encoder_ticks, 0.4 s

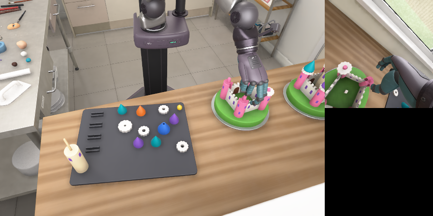R joints -30 36 -7 72 -7 37 18, 654 271 162, 0 0 -100, 98 21 0, 52, tips 15 13 125, 24 80 126, 7 81 126, -10 40 66, -22 39 59. Torso joints 657. Camera 1131 -51 678, -65 5 -76, 9 100 -1
1710,2455,1971,2867,1970,2464,2248,52,15,13,125,24,80,126,7,81,126,-10,40,66,-22,39,59,657

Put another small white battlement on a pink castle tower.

1887,2490,2043,2891,2028,2390,2083,52,15,13,125,24,80,126,7,81,126,-10,40,66,-21,39,59,657
